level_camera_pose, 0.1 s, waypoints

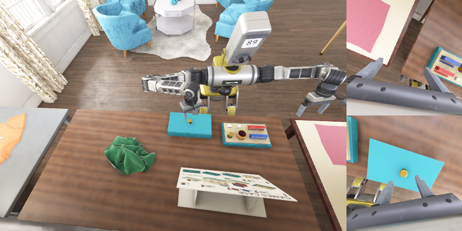R 58 751 527, 0 100 0, -92 0 -40, 57. L 687 703 481, 2 98 -21, -99 -1 -12, 109. Base. Camera 1674, -5 82 57, 100 6 0
R514688382500600500408500460057 L672676370502598479401499488109 B500500500

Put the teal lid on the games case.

R514695382500600500408500460057 L672676370502598478401499487109
